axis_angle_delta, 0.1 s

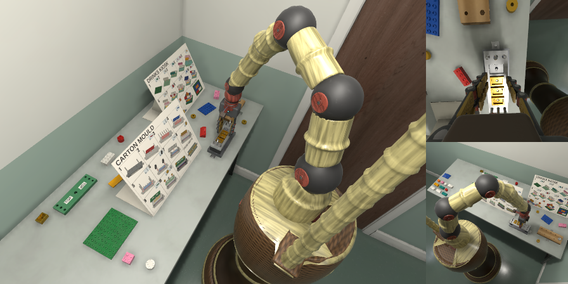R 473 -268 83, 0 0 -100, -99 -16 0, 47. Base. Camera 99 542 993, 31 -58 -75, -81 -58 11

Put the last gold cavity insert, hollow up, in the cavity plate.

position: 0.0 0.0 0.7; rotation: 0.88 0.21 0.43 0.1
base: 0.0 0.0 0.0
